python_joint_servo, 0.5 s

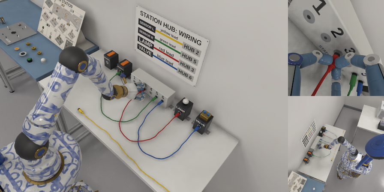R joints -5 39 1 119 16 -39 53, 671 18 49, 87 -8 -49, 16 -89 43, 8, tips 0 -15 132, 6 3 129, -12 7 133. Torso joints 537. Base. Camera -17 -563 970, 53 43 -73, 68 -73 6
arm.servo_j([-0.082, 0.674, 0.019, 2.078, 0.276, -0.680, 0.926])
arm.gripper.move(0.008)
arm.move_thumb(0.000, -0.015, 0.132)
arm.move_index(0.006, 0.003, 0.129)
arm.move_middle(-0.012, 0.007, 0.133)
torso.move(0.537)
base.move(0.000, 0.000, 0.000)

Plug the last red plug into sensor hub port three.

arm.servo_j([-0.039, 0.693, 0.034, 2.070, 0.169, -0.711, 0.948])
arm.gripper.move(0.000)
arm.move_thumb(-0.001, 0.003, 0.118)
arm.move_index(-0.003, -0.002, 0.123)
arm.move_middle(0.007, -0.012, 0.110)
